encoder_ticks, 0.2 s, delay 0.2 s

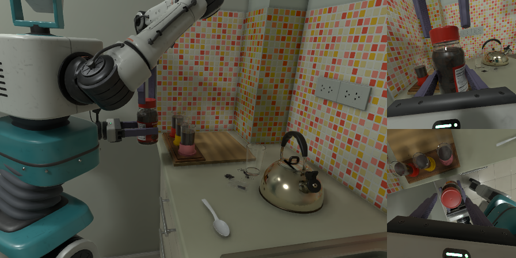R joints 133 22 -114 103 -51 79 141, 390 -71 243, -1 -1 -100, -95 -30 1, 88. L joints 23 31 -77 125 131 40 76, 405 -86 130, 74 -68 0, -68 -74 0, 74. Torso joints 388. Base. Camera -332 -654 437, 84 45 -32, 48 -87 5
3564,2297,757,3217,1466,2950,3649,88,2314,2399,1175,3474,3533,2507,2915,74,388,0,0,2048

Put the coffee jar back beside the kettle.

3551,2297,746,3232,1450,2927,3657,88,2314,2399,1175,3475,3533,2508,2914,64,388,0,0,2048
